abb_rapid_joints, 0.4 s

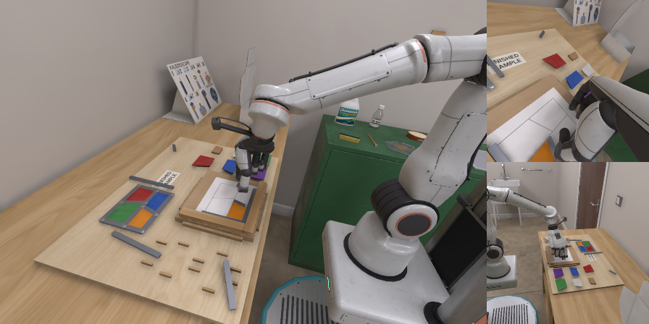R joints -6 -9 126 -49 69 76, 483 -33 55, -1 19 -98, 28 -94 -18, 29, tips 23 32 155, 23 102 157, 9 62 106, -14 57 94, -30 56 84. Torso joints 401. Base. Camera 391 541 484, 13 -85 -51, -97 -22 12
MoveAbsJ [-5.8,-8.8,125.9,-49.2,69.2,76.2], vmax, fine, tool0;
g_MoveTo 28.8;
Set_thumb [23.4,31.7,154.6];
Set_index [23.1,101.6,156.6];
Set_middle [8.6,62.0,105.6];
Set_ring [-13.8,57.0,93.9];
Set_little [-29.9,55.6,84.2];
Set_torso [400.9];
Set_base [0.0,0.0,0.0];

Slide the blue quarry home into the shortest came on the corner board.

MoveAbsJ [4.3,-10.9,128.6,-43.8,51.5,58.7], vmax, fine, tool0;
Set_thumb [23.6,31.3,154.7];
Set_index [22.9,101.6,156.5];
Set_middle [8.5,62.2,105.8];
Set_ring [-13.8,57.1,93.8];
Set_little [-30.3,55.7,84.1];
Set_base [-0.1,0.1,0.0];
